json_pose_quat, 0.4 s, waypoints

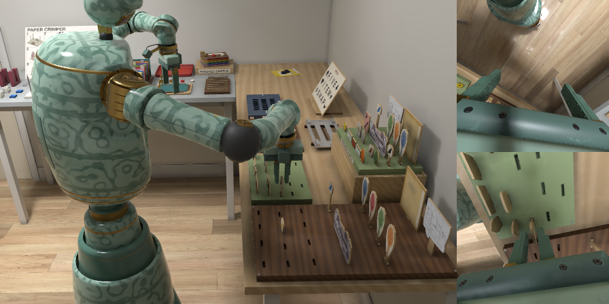R 480 -314 60, 0 -1 -100, 91 -42 0, 18. L 320 222 220, 0 0 -100, 0 100 0, 110. Base. Camera -122 -1271 748, 36 81 -47, 91 -42 -2
{"right": {"position": [0.480, -0.314, 0.060], "rotation": [0.002, 0.843, 0.538, -0.003], "gripper": 0.018}, "left": {"position": [0.320, 0.222, 0.220], "rotation": [0.000, 0.000, -1.000, 0.000], "gripper": 0.110}, "base": [0.000, 0.000, 0.000]}

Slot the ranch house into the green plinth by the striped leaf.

{"right": {"position": [0.433, -0.346, 0.101], "rotation": [0.002, 0.843, 0.538, -0.002], "gripper": 0.026}, "left": {"position": [0.319, 0.222, 0.220]}}
